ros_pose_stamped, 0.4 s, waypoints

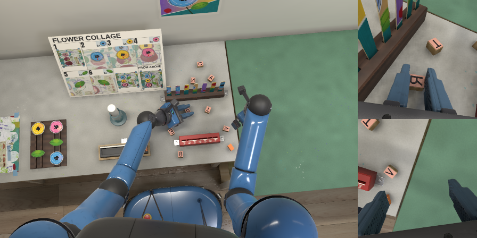R 446 -330 121, 6 0 -100, 50 -87 3, 94. L 524 -116 31, 28 -75 -60, -94 -34 -1, 25. Base. Camera 154 -39 1383, 24 -2 -97, -9 -100 0
right_pose: {position: {x: 0.4464, y: -0.3299, z: 0.1210}, orientation: {x: 0.965, y: 0.259, z: 0.028, w: 0.006}}
right_gripper: {position: 0.0940}
left_pose: {position: {x: 0.5238, y: -0.1156, z: 0.0310}, orientation: {x: 0.732, y: -0.514, z: 0.367, w: 0.254}}
left_gripper: {position: 0.0253}
base: {forward: 0.0000, left: 0.0000, turn_left: 0.000}

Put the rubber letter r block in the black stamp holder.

right_pose: {position: {x: 0.4463, y: -0.3299, z: 0.1213}, orientation: {x: 0.965, y: 0.259, z: 0.028, w: 0.006}}
left_pose: {position: {x: 0.5236, y: -0.1176, z: 0.0410}, orientation: {x: 0.737, y: -0.508, z: 0.367, w: 0.254}}
left_gripper: {position: 0.0137}
